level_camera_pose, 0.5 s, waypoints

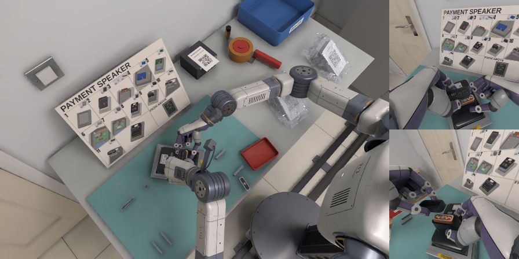R -28 903 317, -12 57 -81, -99 0 15, 12, tips 16 29 124, 15 67 125, 6 45 63, -10 42 56, -22 41 51. L -42 842 278, 7 87 49, 99 0 -15, 10, tips 15 -30 124, 15 -64 125, 6 -45 63, -10 -43 56, -22 -42 51. Base. Camera 1841, 0 91 42, 100 0 0
R493726329488557419401500515012t500500500i500500500m500500500r500500500l500500500 L490710320507587549599500485010t500500500i500500500m500500500r500500500l500500500 B500500500

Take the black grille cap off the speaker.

R493726329488558419401500515000t504536483i506466484r500499501 L480707303507587549599500485000t504465484i507534483
